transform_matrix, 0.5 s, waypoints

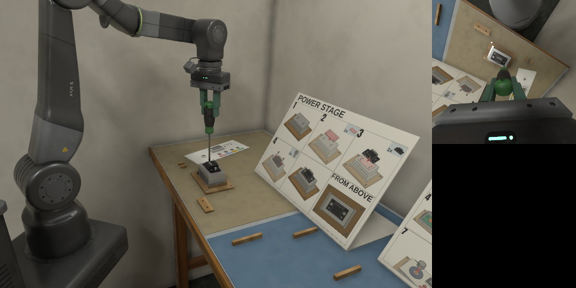R 427 -283 228, 1 0 -100, 26 96 0, 31. Camera -439 -569 518, 88 27 -40, 30 -95 1
matrix: -0.964 0.265 0.006 0.427 0.265 0.964 -0.004 -0.283 -0.007 -0.002 -1.000 0.228; gripper: 0.031

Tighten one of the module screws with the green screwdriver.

matrix: -0.969 -0.245 -0.003 0.428 -0.245 0.969 -0.002 -0.281 0.004 -0.002 -1.000 0.233; gripper: 0.021
